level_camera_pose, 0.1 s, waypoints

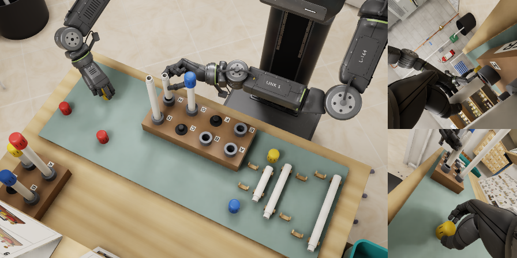R -312 1106 714, 1 100 0, 66 0 -75, 34, tips 13 16 105, 20 62 105, 5 62 106, -8 34 55, -18 33 50. L -103 1002 669, -86 9 -50, 51 0 -86, 17, tips 13 -23 104, 20 -52 105, 5 -53 105, -8 -36 48, -18 -35 44. Base. Camera 1155, -2 89 46, 100 3 0
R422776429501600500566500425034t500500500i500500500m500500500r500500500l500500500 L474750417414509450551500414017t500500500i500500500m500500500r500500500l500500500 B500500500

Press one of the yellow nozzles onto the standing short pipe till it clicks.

R422778428500600500565500424029t500503500i500497500m500496500 L474751417414509450551499414002t501493498i499505499m500504499l500501500
